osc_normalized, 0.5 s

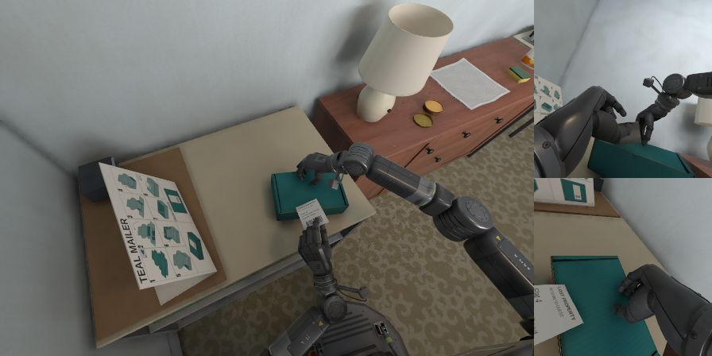R 662 141 890, -3 8 -100, 77 63 2, 22, tips 15 28 124, 21 65 125, 4 65 125, -12 66 121, -28 68 109. L 484 174 946, 92 -38 -8, -30 -56 -77, 7, tips 15 -32 124, 15 -64 125, 7 -44 74, -10 -41 65, -21 -39 59. Base. Camera 299 406 1629, 47 -15 -87, -25 -97 4

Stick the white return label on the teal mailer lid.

[0.000, 0.000, 0.000, 0.000, 0.000, 0.000, 0.47, 0.000, 0.000, 0.000, 0.000, 0.000, 0.000, 0.000, 0.000, 0.000, 0.000, 0.000, 0.000, 0.000, 0.000, 0.000, -0.092, 0.148, 0.141, 0.000, 0.000, 0.000, 0.82, -0.010, 0.008, 0.000, 0.000, 0.000, 0.000, 0.000, 0.000, 0.000, 0.000, 0.000, 0.000, 0.000, 0.000, 0.000, 0.000, 0.000, 0.000]
